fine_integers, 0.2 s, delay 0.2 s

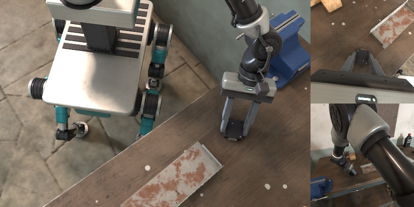R 368 505 899, 49 -2 -87, -3 -100 0, 50. Camera 690 327 1742, -40 -6 -92, -15 99 0
36792,50497,89894,30308,-450,7946,4961

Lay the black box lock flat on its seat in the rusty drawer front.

38015,49051,93052,30455,492,7966,3961
